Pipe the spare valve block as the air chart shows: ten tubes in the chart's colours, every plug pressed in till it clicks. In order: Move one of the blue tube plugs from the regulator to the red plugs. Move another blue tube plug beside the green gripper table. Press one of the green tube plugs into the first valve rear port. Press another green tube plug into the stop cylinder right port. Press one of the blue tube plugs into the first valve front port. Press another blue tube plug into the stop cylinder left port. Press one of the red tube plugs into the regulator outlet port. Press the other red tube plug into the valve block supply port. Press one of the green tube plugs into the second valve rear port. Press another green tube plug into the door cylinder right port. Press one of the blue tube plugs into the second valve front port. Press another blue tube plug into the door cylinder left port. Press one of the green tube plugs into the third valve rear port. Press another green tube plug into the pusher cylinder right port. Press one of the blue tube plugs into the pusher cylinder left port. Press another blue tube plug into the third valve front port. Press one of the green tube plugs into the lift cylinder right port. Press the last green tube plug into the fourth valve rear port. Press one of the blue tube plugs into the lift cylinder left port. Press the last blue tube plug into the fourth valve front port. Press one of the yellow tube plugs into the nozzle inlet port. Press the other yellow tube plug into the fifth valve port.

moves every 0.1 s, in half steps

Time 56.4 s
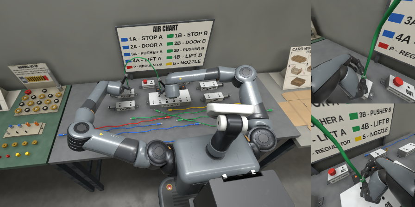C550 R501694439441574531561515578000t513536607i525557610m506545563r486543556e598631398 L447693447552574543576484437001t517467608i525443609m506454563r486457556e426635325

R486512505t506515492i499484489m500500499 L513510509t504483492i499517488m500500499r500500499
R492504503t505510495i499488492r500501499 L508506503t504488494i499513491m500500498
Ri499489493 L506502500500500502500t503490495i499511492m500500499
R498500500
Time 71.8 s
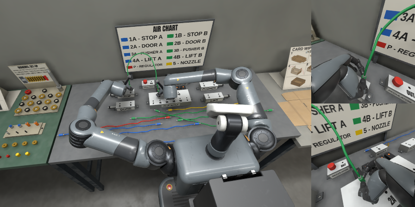C550 R498699437441576527561520577001t518534608i525557610m506546563r486543555e596634399 L449695449549575546576489436002t517467608i525443609m506454562r486457555e426635328

hold
L498498498
hold
Rt503513494
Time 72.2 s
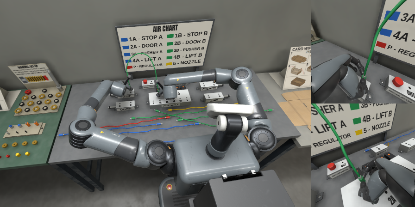C550 R498699437441576527561520577001t517534608i525557610m506546563r486543556e595634399 L448695449549575546576489436002t517467608i525443609m506454563r486457556e426635327

hold
hold
hold
L502502498
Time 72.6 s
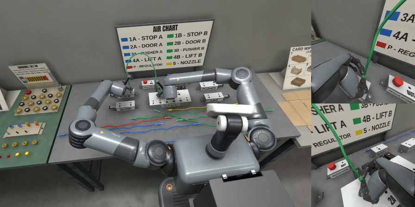C550 R498699437441576527561520577000t517534608i525557610m506546563r486543556e595634399 L448695449549575546576489436002t517467608i525443609m506454563r486457556e426635327

L502502496
L502504496500500502500
L502504498
L502504500
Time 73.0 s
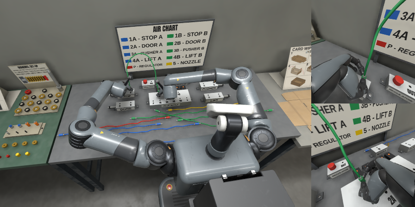C550 R498699437441576527561520577000t517534608i525557610m506546563r486543556e595634399 L449695448548575546576490436002t517467608i525443609m506454563r486457556e426635327

L500504500
Rt502512493i499489493 L500504500
L500504500
hold
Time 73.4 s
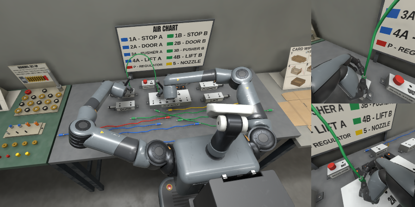C550 R498699437441576527561520577000t515535607i525557610m506546563r486543556e595634399 L449696448548575546576490436002t517467608i525443609m506454563r486457556e426635328

L500504500
L500506500
Lt503488495i499512493r500500501
L500498500t504484492i499515490
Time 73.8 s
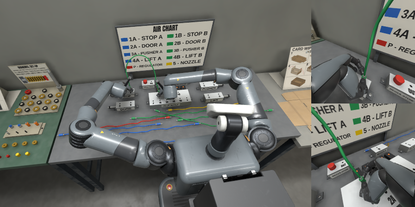C550 R499699437441576527561520577000t515535607i525557610m506546563r486543556e595634399 L449697448548575546576490436002t517467608i525443609m506454563r486457556e426635328

hold
Lt504483492i499516490
hold
hold
